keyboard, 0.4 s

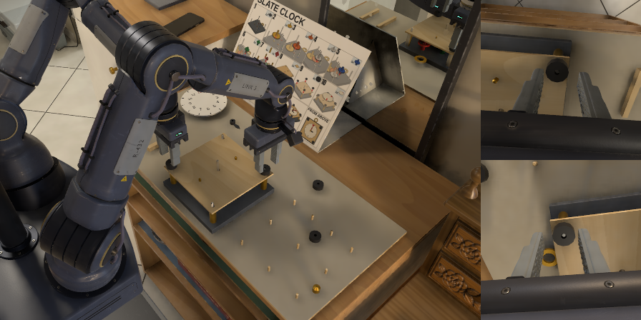R 70 798 776, 0 100 0, -78 0 -62, 38. L -162 796 797, 1 100 0, -65 1 76, 38. Base. Camera 914, 1 71 70, 100 -1 0

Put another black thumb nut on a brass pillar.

R> d54 f10 w5 q37 z9 L> a13 r9 w49 q43 z5
